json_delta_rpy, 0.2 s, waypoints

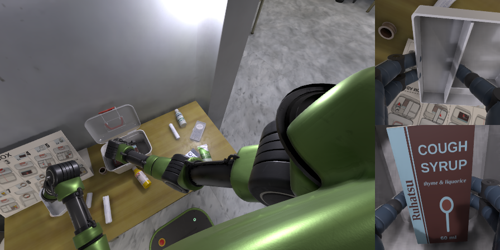R 596 69 39, 0 -1 -100, -100 3 0, 65, tips 0 -41 145, 12 41 146, -12 41 146. L 505 318 171, 33 10 -94, -31 95 0, 40, tips 0 28 145, 12 -28 146, -12 -28 146. Base. Camera 94 -35 946, 47 -28 -84, -51 -86 0

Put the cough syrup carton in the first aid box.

{"right": {"position": {"x": 0.0, "y": 0.4, "z": 0.3}, "grip": 0.57, "thumb": {"thumb_x": 0.0, "thumb_y": -3.8, "thumb_z": 0.0}, "index": {"index_x": 0.0, "index_y": 3.8, "index_z": 0.0}, "middle": {"middle_x": 0.0, "middle_y": 4.2, "middle_z": 0.0}}, "left": {"position": {"x": 0.0, "y": -0.1, "z": 0.2}, "grip": 0.20, "thumb": {"thumb_x": 0.0, "thumb_y": -8.2, "thumb_z": -2.4}, "index": {"index_x": 0.0, "index_y": 5.8, "index_z": -1.1}, "middle": {"middle_x": 0.0, "middle_y": 6.3, "middle_z": -1.6}}, "base": {"forward": -0.1, "left": -0.1, "turn_left": 0.0}}
